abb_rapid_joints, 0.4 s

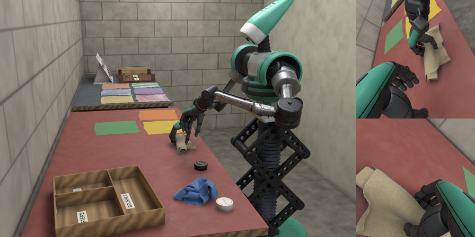R joints 31 21 -56 109 2 -85 59, 449 -10 16, 1 1 -100, 100 0 1, 39, tips 16 21 124, 21 75 126, 4 75 125, -13 74 122, -28 73 109. L joints 33 66 -33 123 78 -62 -31, 428 184 135, 17 7 -98, -34 94 1, 50, tips 15 -14 125, 21 -80 126, 4 -79 125, -13 -80 122, -27 -82 109. Torso joints 277. Base. Camera 742 1686 641, -16 -95 -28, -99 16 0
T_ROB_R: MoveAbsJ [30.9,20.9,-56.1,109.1,1.7,-85.0,58.5], vmax, fine, tool0;
T_ROB_R: g_MoveTo 39.3;
T_ROB_R: Set_thumb [15.9,20.8,124.3];
T_ROB_R: Set_index [21.2,74.9,125.5];
T_ROB_R: Set_middle [3.8,75.3,125.1];
T_ROB_R: Set_ring [-12.7,73.8,122.3];
T_ROB_R: Set_little [-27.8,72.6,109.2];
T_ROB_L: MoveAbsJ [32.5,65.5,-32.9,123.4,78.3,-62.2,-31.1], vmax, fine, tool0;
T_ROB_L: g_MoveTo 50.0;
T_ROB_L: Set_thumb [14.7,-14.3,124.6];
T_ROB_L: Set_index [20.8,-79.5,125.7];
T_ROB_L: Set_middle [4.3,-79.0,125.1];
T_ROB_L: Set_ring [-12.7,-79.9,121.7];
T_ROB_L: Set_little [-27.5,-81.9,109.3];
Set_torso [277.3];
Set_base [0.0,0.0,0.0];

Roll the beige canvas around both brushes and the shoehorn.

T_ROB_R: MoveAbsJ [30.8,20.9,-56.0,109.0,1.7,-84.9,58.5], vmax, fine, tool0;
T_ROB_R: g_MoveTo 24.2;
T_ROB_R: Set_thumb [15.9,34.8,121.4];
T_ROB_R: Set_index [21.1,66.1,124.5];
T_ROB_R: Set_middle [3.8,72.3,124.1];
T_ROB_R: Set_ring [-12.6,70.0,122.0];
T_ROB_R: Set_little [-27.8,71.6,109.2];
T_ROB_L: g_MoveTo 50.2;
T_ROB_L: Set_thumb [14.8,-14.1,124.5];
T_ROB_L: Set_index [20.8,-79.7,125.7];
T_ROB_L: Set_middle [4.3,-79.1,125.0];
T_ROB_L: Set_ring [-12.7,-80.0,121.7];
T_ROB_L: Set_little [-27.4,-82.1,109.3];
Set_base [0.1,0.0,0.0];
